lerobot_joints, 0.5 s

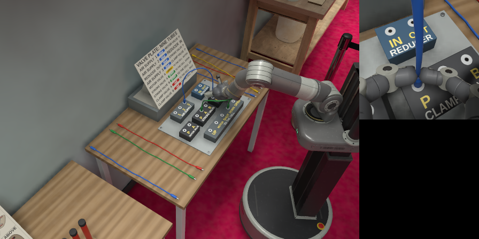R joints -15 59 -42 122 23 -27 140, 556 -347 927, 39 -66 -65, -86 -50 -1, 1, tips 0 -15 157, 30 111 168, 0 10 159, -30 112 166. Torso joints 862. Base. Camera 674 1179 2344, 4 -67 -74, -100 -6 0
{"j1.pos": -15.0, "j2.pos": 58.8, "j3.pos": -41.6, "j4.pos": 122.0, "j5.pos": 23.0, "j6.pos": -27.1, "j7.pos": 140.2, "grip.pos": 1, "thumb_x.pos": 0.0, "thumb_y.pos": -14.5, "thumb_z.pos": 157.2, "index_x.pos": 30.3, "index_y.pos": 111.4, "index_z.pos": 167.9, "middle_x.pos": 0.0, "middle_y.pos": 10.0, "middle_z.pos": 159.5, "ring_x.pos": -30.3, "ring_y.pos": 112.4, "ring_z.pos": 166.4, "t1.pos": 861.9, "forward.pos": 0.0, "left.pos": 0.0, "turn_left.pos": 0.0}

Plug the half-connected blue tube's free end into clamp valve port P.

{"j1.pos": -14.5, "j2.pos": 60.6, "j3.pos": -40.7, "j4.pos": 121.2, "j5.pos": 23.5, "j6.pos": -27.4, "j7.pos": 140.6, "grip.pos": 0, "thumb_x.pos": 0.0, "thumb_y.pos": -3.5, "thumb_z.pos": 152.2, "index_x.pos": 30.3, "index_y.pos": 113.6, "index_z.pos": 165.6, "middle_x.pos": 0.0, "middle_y.pos": -8.9, "middle_z.pos": 149.2, "ring_x.pos": -30.3, "ring_y.pos": 106.7, "ring_z.pos": 170.4, "t1.pos": 860.8, "forward.pos": -0.2, "left.pos": 0.0, "turn_left.pos": 0.0}
